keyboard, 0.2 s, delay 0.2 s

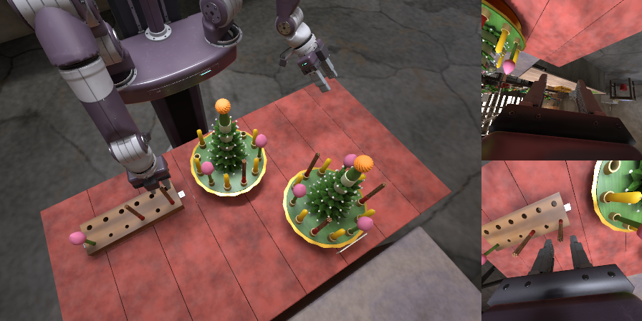R -240 681 274, 1 100 -1, 94 0 34, 34. L 279 592 599, 65 68 -35, 48 -1 88, 56. Base. Camera 1662, 0 89 47, 100 0 0

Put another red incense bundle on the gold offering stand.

R> a1 f23
